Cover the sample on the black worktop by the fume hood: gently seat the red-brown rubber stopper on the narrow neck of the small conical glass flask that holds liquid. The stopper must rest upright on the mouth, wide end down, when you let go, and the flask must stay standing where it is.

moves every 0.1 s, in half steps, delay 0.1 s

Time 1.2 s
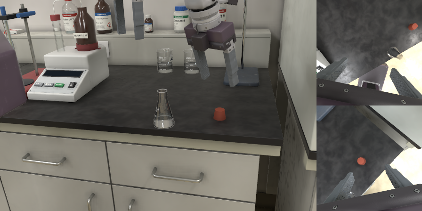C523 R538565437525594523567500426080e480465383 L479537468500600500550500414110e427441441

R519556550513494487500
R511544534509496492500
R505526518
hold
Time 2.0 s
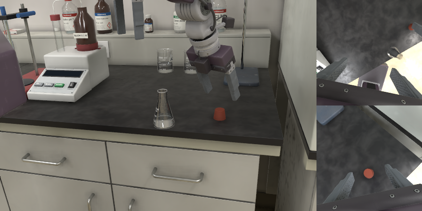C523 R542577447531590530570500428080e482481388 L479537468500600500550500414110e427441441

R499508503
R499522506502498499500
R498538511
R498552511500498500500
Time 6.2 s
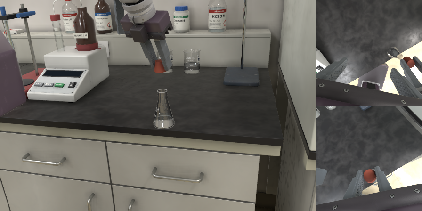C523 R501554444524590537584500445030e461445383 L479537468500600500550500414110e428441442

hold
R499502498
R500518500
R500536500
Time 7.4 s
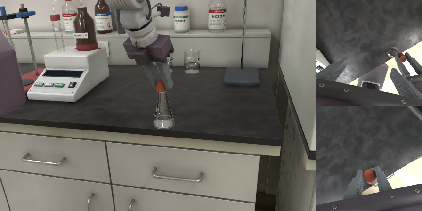C523 R501568444524590537584500445030e464454388 L479537468500600500550500414110e428441442

hold
R497498499500500500540
R497498499500500500540
R499498498500500500540
R499498498500500500517
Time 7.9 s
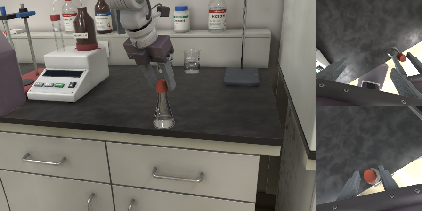C523 R501568444524590537584500445063e464454389 L479537468500600500550500414110e428441442

hold
hold
R498490497
R498474497
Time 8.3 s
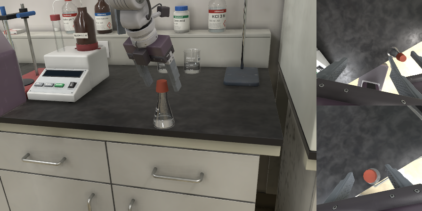C523 R501568444524590537584500445080e464454389 L479537468500600500550500414110e428441442

R497452495
R492434491
R487422484
R486418478
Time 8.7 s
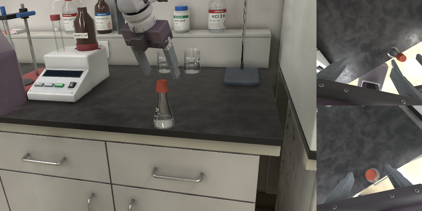C523 R500557443524590537584500445080e462448385 L479537468500600500550500414110e428441442

R484426477
R487442480
R491462487
R496482493
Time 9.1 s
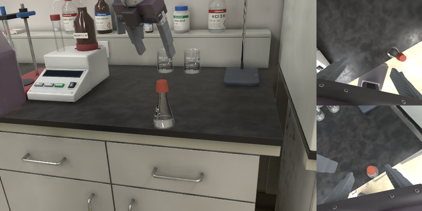C523 R497543439524590537584500445080e456438376 L479537468500600500550500414110e428441442

hold
R499498498
hold
hold
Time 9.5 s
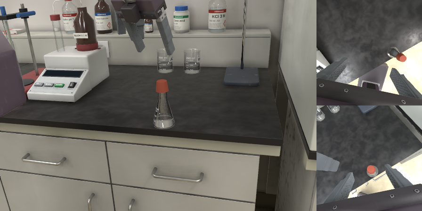C523 R497542438524590537584500445080e455437375 L479537468500600500550500414110e428441442

hold
hold
hold
hold
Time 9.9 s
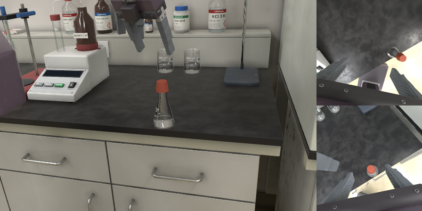C523 R497542438524590537584500445080e455436375 L479537468500600500550500414110e428441442

hold
hold
hold
hold
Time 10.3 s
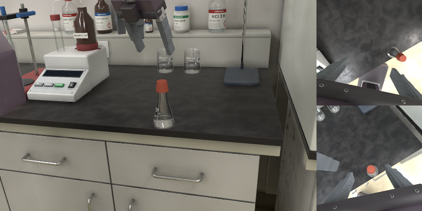C523 R497542438524590537584500445080e455436375 L479537468500600500550500414110e428441442

done
